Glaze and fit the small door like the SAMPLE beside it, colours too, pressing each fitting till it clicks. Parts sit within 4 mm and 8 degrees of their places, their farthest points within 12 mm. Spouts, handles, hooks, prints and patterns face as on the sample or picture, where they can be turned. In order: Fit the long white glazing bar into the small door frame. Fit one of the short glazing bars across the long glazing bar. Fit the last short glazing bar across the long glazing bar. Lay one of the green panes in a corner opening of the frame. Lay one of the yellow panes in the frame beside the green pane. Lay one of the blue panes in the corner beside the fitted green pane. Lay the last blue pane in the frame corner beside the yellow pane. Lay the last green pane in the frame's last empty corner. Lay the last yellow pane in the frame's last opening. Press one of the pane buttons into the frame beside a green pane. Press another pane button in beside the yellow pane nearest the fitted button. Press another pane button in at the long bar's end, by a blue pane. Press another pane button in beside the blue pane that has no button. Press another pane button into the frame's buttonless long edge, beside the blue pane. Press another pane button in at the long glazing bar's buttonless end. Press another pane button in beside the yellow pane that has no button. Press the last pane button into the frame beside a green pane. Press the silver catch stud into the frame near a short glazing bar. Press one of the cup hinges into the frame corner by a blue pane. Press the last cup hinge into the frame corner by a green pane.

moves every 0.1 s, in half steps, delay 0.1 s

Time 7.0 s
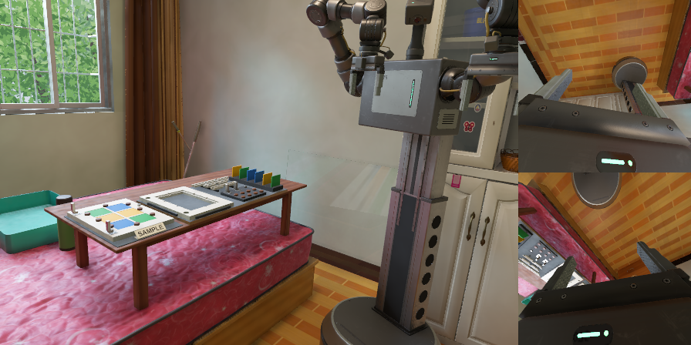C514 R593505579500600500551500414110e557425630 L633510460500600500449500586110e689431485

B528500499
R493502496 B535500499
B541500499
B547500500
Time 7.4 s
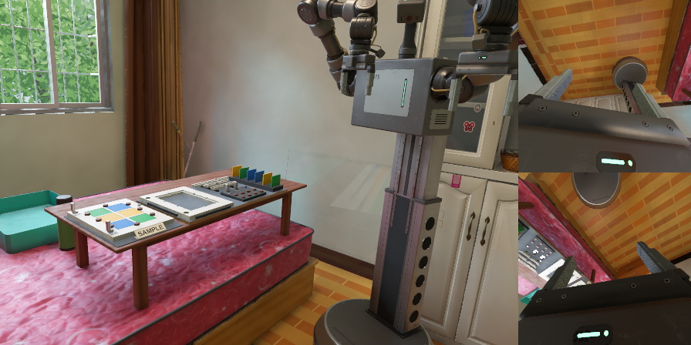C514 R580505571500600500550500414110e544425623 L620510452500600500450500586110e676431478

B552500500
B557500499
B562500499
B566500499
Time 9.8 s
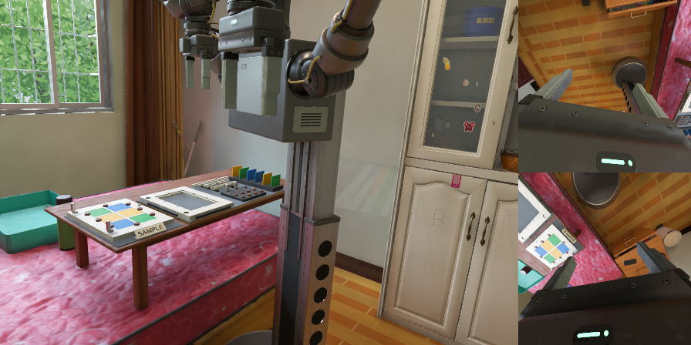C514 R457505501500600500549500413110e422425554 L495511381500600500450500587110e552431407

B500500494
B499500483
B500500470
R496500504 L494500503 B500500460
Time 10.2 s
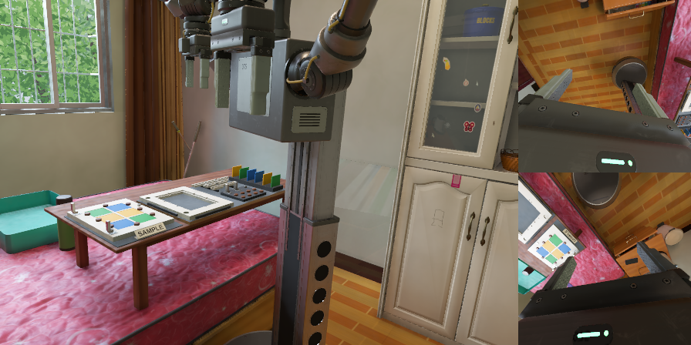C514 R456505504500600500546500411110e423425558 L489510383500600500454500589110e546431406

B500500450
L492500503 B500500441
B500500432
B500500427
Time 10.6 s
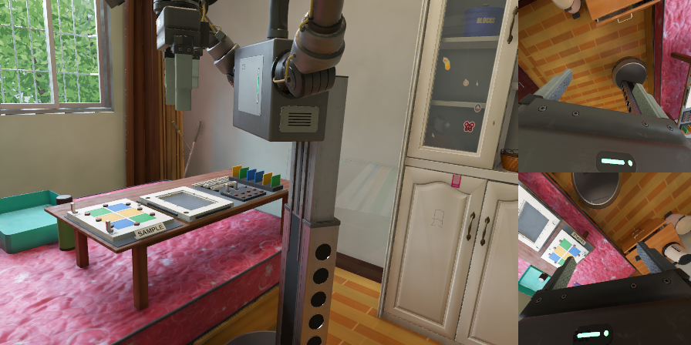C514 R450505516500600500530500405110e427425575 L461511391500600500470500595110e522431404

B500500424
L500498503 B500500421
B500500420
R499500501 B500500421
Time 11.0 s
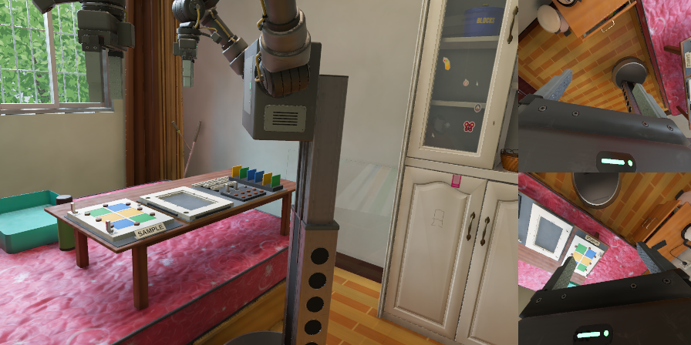C514 R445505534500600500507500400110e436425597 L428510410500600500493500600110e490431409

B500500422
B500500426
B500500433
B500500441
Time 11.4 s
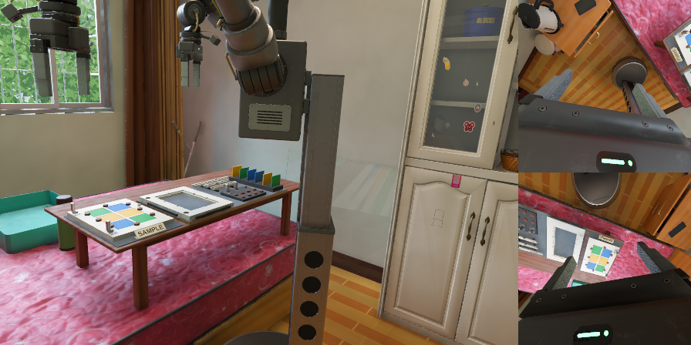C514 R445505552500600500485500401110e450425615 L401510435500600500515500599110e462431419

B500500448
L501500496 B500500458
B500500470
B500500481
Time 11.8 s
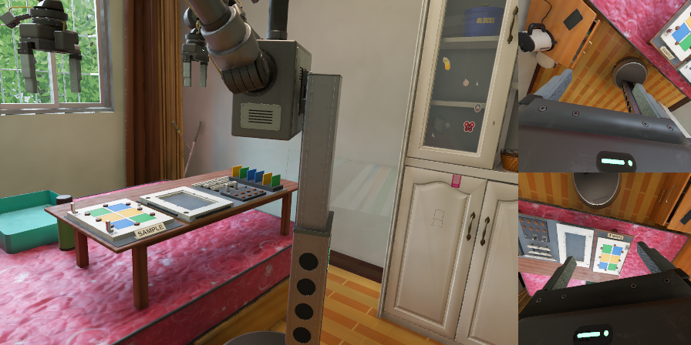C514 R447505562500600500473500404110e460425624 L388510451500600500527500596110e446431428

R501500496 L503500497 B500500492
L504500496
hold
hold
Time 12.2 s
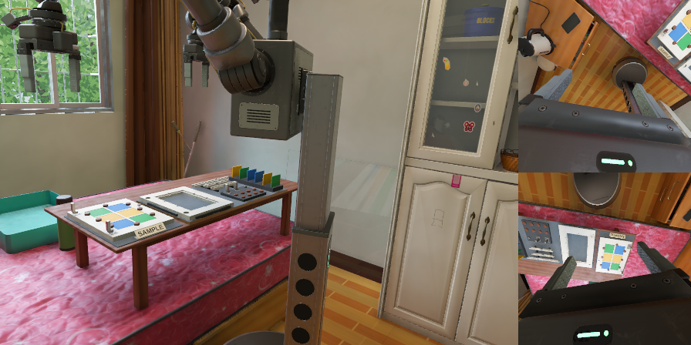C514 R447505563500600500471500404110e461425624 L387510453500600500529500596110e445431429

hold
hold
R496506527500506500460
R492514554500512500460
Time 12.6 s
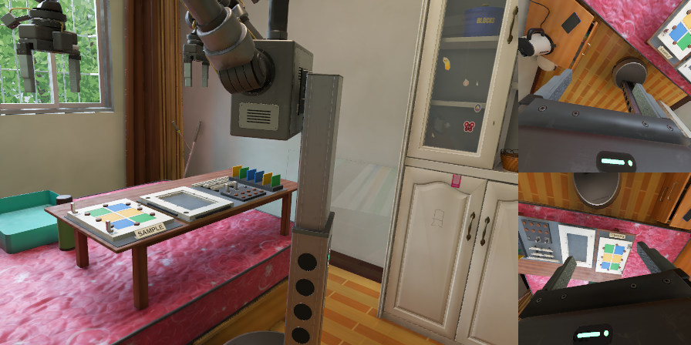C514 R447505564500600500470500405110e461425625 L387510452500600500529500596110e445431429

R486526592500522500460
R482532619500528500460e520518600
R480538636500532500460e536514610
R481538638500532500460e539520607
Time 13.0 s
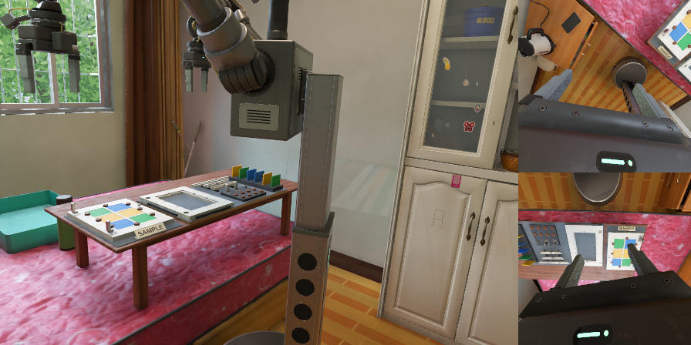C514 R444511585500600500454500411064e464429644 L387510452500600500529500596110e445431429

R484542632500534500500e531536606
R485548630500536500500e530548604
R485554628501536501500e540536588
R485560628501536501500e542534577
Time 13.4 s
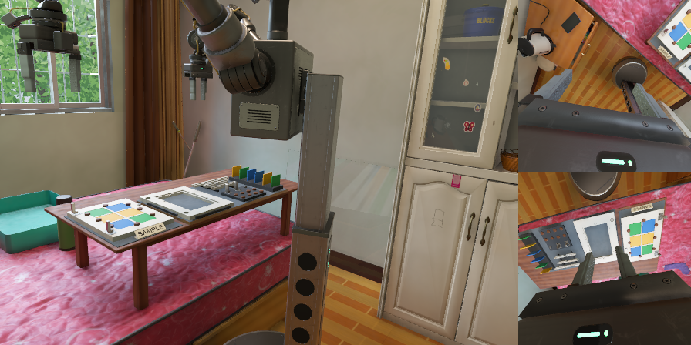C514 R441521611500600499434500425039e471436664 L387510452500600500529500596110e445431429

R488564625501538501500e539542574
R491568625500538500500e534558574
R492572620500538500500
R491576622503540500500
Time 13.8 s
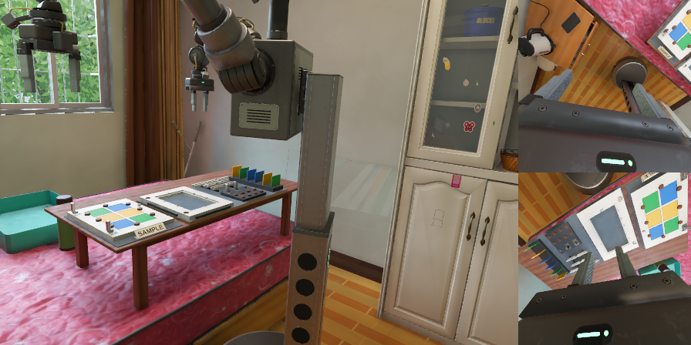C514 R438534636500600499417500444039e479447680 L387510452500600500529500596110e445431429

R491576619503540500500
R493578619501540501500
R495580617501542501500e538562547
R495582615501542501500e533560540
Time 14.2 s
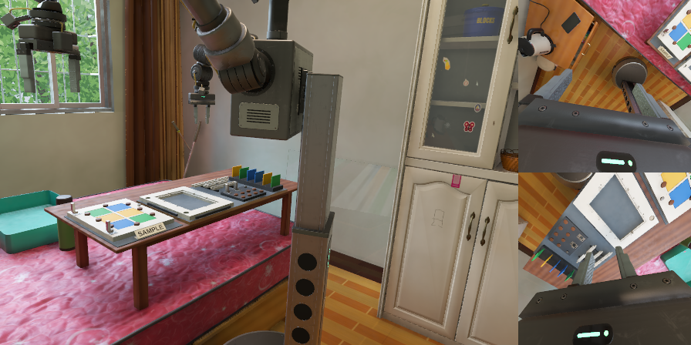C514 R437550659500600499405500469039e486460691 L387510452500600500529500596110e445431429

R493584613501540501500e523568534
R495586612501540501500e523568531
R496590610501542501500e519560524
R496590608501542501500e507558515
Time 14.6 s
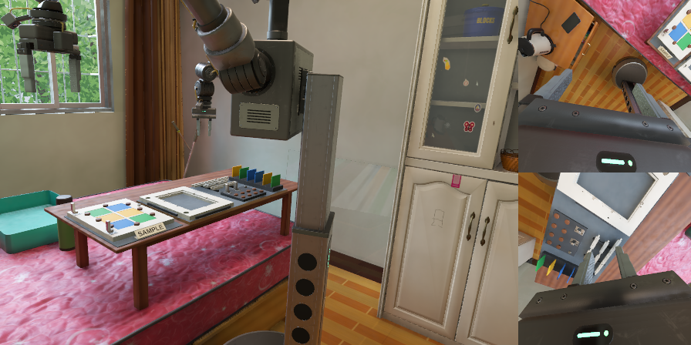C514 R437568682501600499400501497039e490473697 L387510453500600500529500596110e445431429

R497592603501542501500
R499598602501542501500
R500602595501544501500
R502608590501544501500
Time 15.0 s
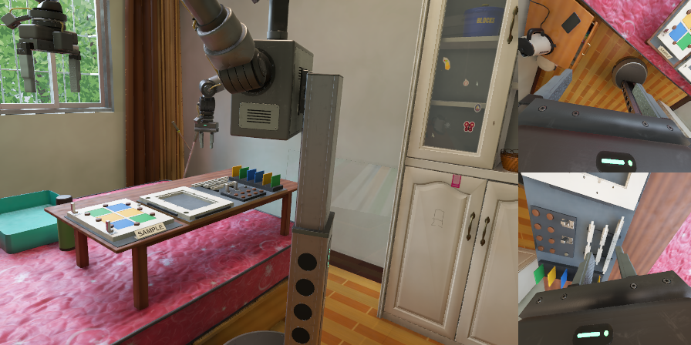C514 R438587702501600500403501526039e490486698 L387510453500600500529500596110e445431429

R506614581500544503500
R508620572500542503500
R511624563501542501500
R508620555501538501500
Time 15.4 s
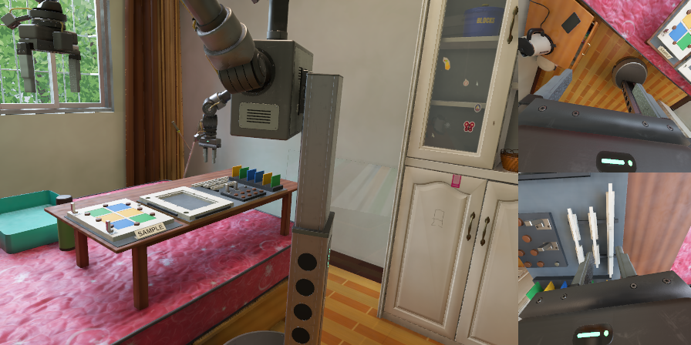C514 R440610717501600499415501553039e485503696 L387510453500600500529500596110e445431429

R505600535501526501500
R497574514
R494542500
R494514497500500503500
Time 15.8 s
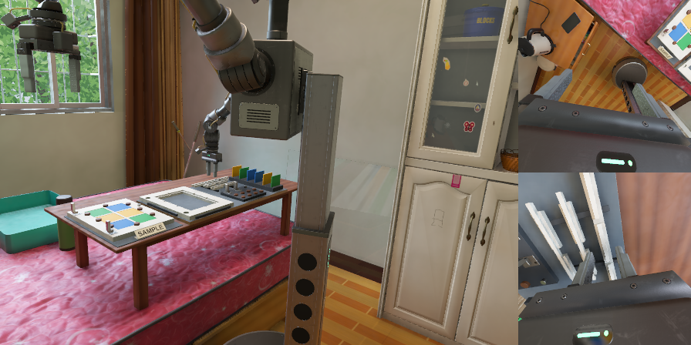C514 R441626722501600500422501562039e480517690 L387510453500600500529500596110e445431429

hold
hold
hold
hold
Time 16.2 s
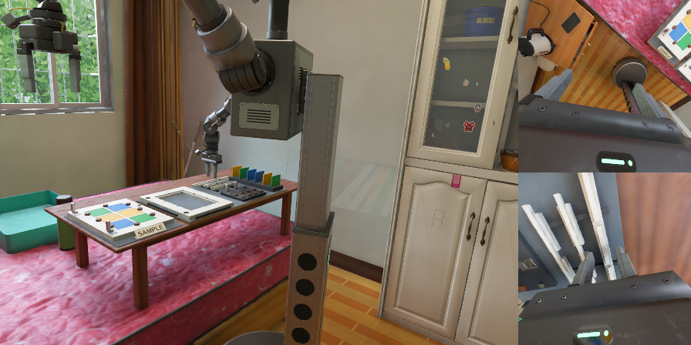C514 R441626722500600500422500563039e480517690 L387510453500600500529500596110e445431429

hold
hold
hold
R496514496
R494528492
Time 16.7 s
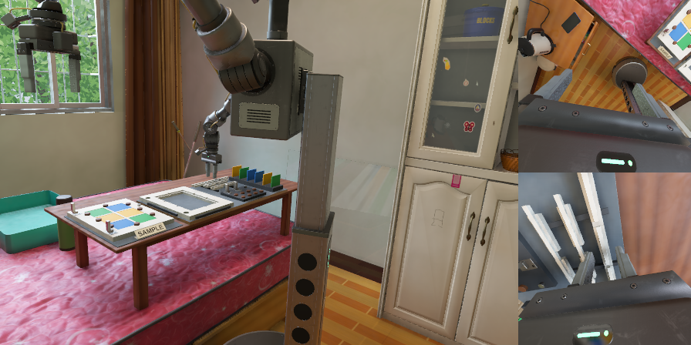C514 R441627722500600500422500563039e479518690 L387510453500600500529500596110e445431429

R496538493
R500534497
R500522500
R500508500
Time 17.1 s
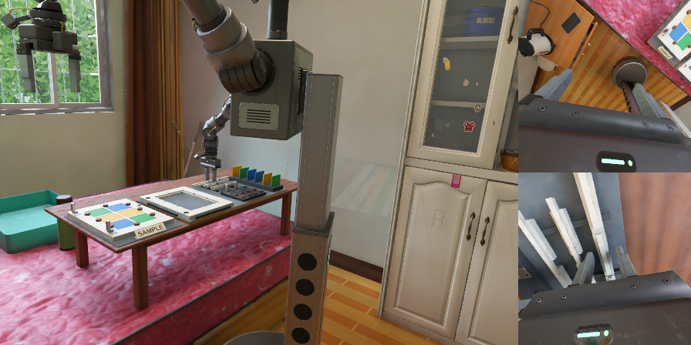C514 R440633721500600500422500563039e477524686 L387510453500600500529500596110e445431429

hold
R501500499500500500461
hold
hold
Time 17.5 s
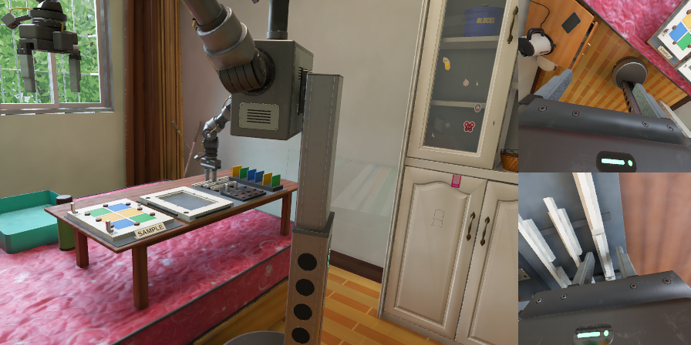C514 R440633721500600500422500563029e477524686 L387510453500600500529500596110e445431429

hold
hold
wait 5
R501500501
hold
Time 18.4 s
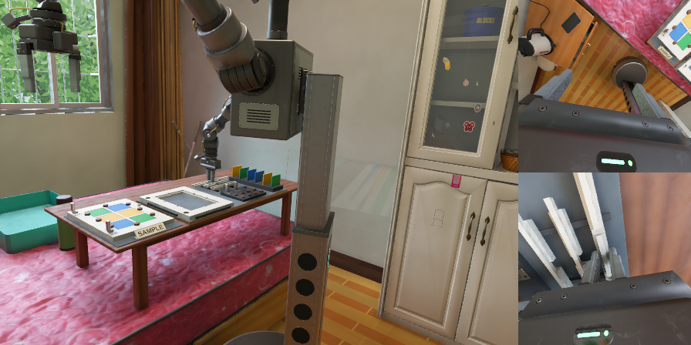C514 R440633721500600500422500563018e477524686 L387510453500600500529500596110e445431429

hold
hold
R501478499
R500458494500504500500
R494444475500516500500
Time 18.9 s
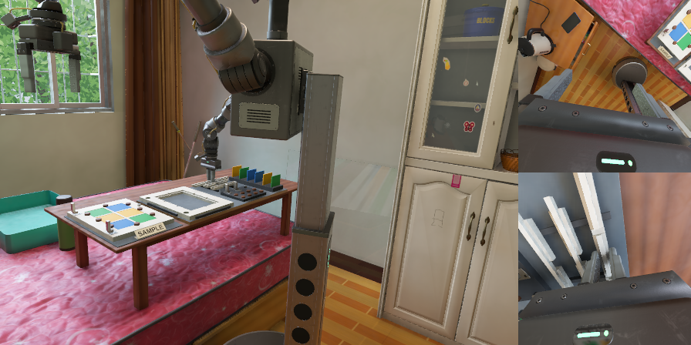C514 R440631721500600500422500563018e479520689 L387510453500600500529500596110e445431429

R491446449500528500500
R483448417500546500500
R477454391499560499500
R474466375499570499500
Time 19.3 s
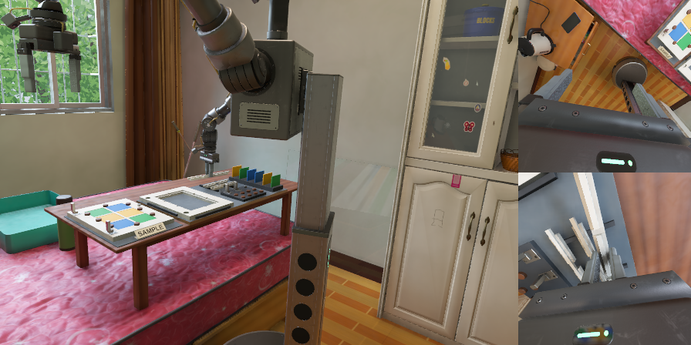C514 R438621709500600500439500579018e484511694 L387510453500600500529500596110e445431429

R472476373499572499500e490494496
R472486370500574500500e479506488
R471492369500574500500e466514478
R474500369499574499500
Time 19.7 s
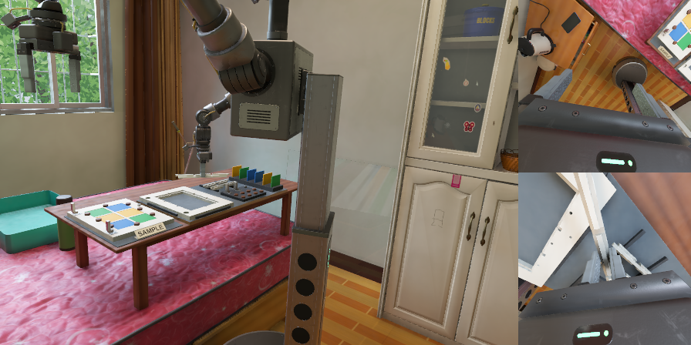C514 R432616684500600500484500599018e480512692 L387510453500600500529500596110e445431429

R474506372499574499500
R474514372500574500500
R474522375500572500500
R477534389500564500500
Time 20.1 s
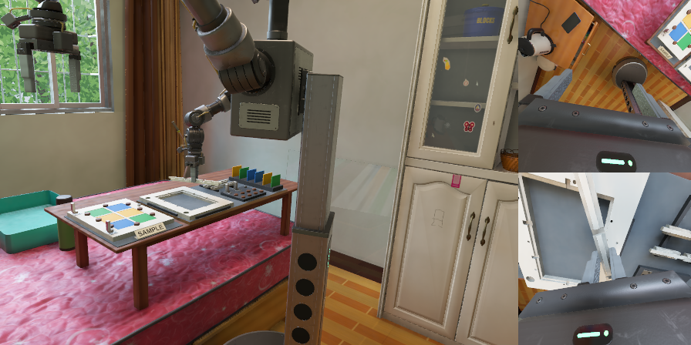C514 R427618658500600500534500594018e471519683 L387510453500600500529500596110e445431429

R481542407497554500500
R489544442499534501500
R495542473500518500500
R500528492500506500500
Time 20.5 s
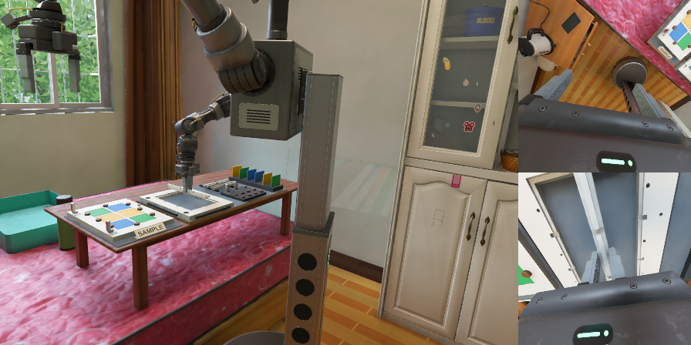C514 R423626642500600500561500579018e465528675 L387510452500600500529500596110e445431429

R500512497
hold
hold
hold
hold
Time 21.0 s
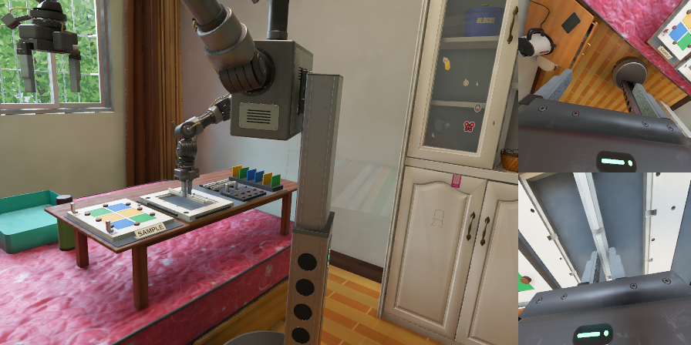C514 R423628641500600500562500578018e465529674 L387510452500600500529500596110e445431429

hold
R499504504503500500500
R499510504507500501500
R497512503507500501500
R497512503507500501500
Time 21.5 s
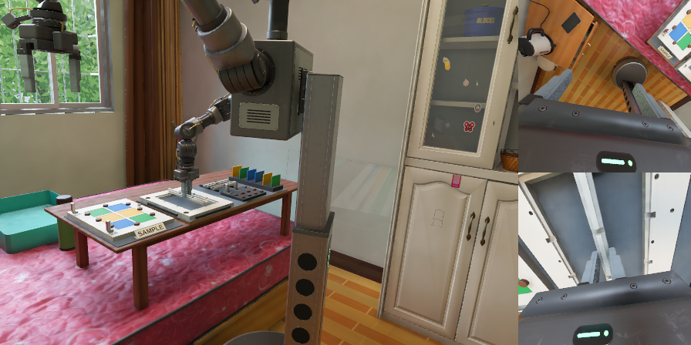C514 R423630642500600502562498578018e464529673 L387510453500600500529500596110e445431429

R497512503506500500500
R501510501504500499500
R506506497
R507504496503500497500
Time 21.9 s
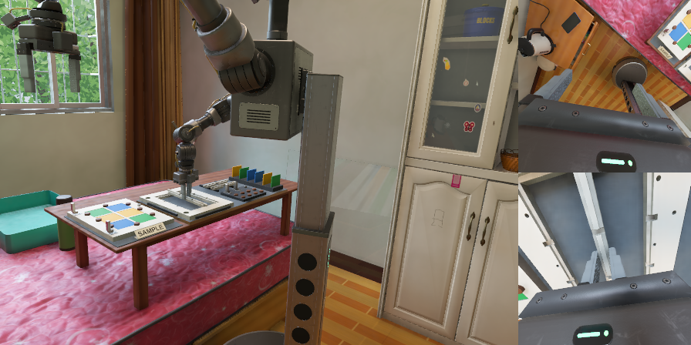C514 R423632642500600506562495578018e463530671 L387510453500600500529500596110e445431429

R506506494506500491500
R503510497510502487500
R503512500517502480500
R501512501521500478500
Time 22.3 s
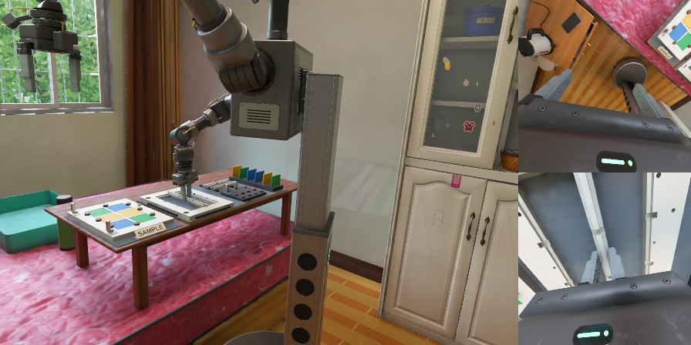C514 R423633642509599511562486577018e458531664 L387510453500600500529500596110e445431429

R497510497517500486500
R494510494
R490510490
R488508489496500504500
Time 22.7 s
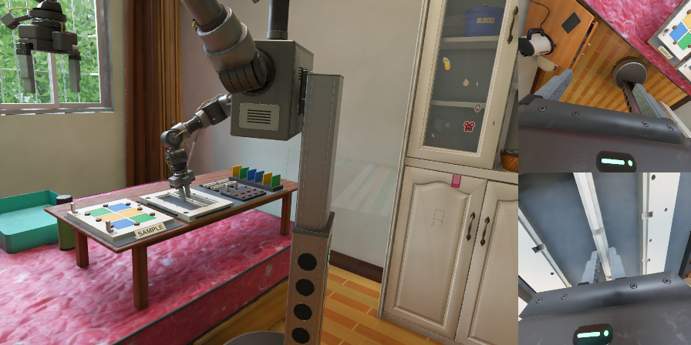C514 R423633641516597520561475575018e453532656 L388510452500600500529500596110e445431429

R491508489489500509500
R491508489480500514500
R493512490476500519500
R494514494475500520500
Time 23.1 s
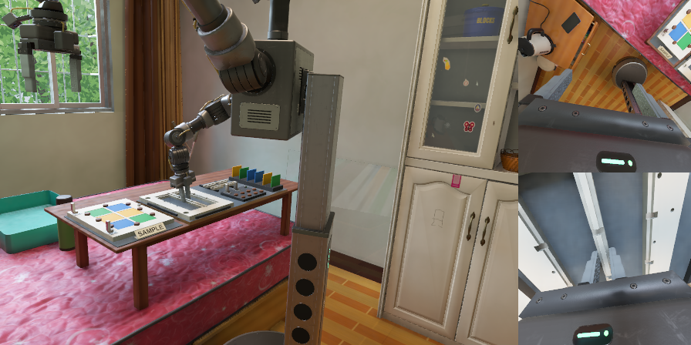C514 R423634641510599512562484577018e455532660 L388510453500600500529500596110e445431429

R496514496478500517500e540502547
R497514497486500512500
R499516499493500507500
R499518499
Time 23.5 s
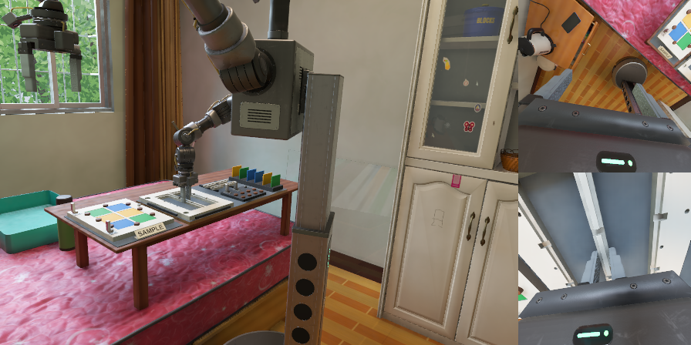C514 R423635641500600500562500578018e463532670 L388510452500600500529500596110e445431429

R499520499
hold
hold
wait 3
R497502503500500500500
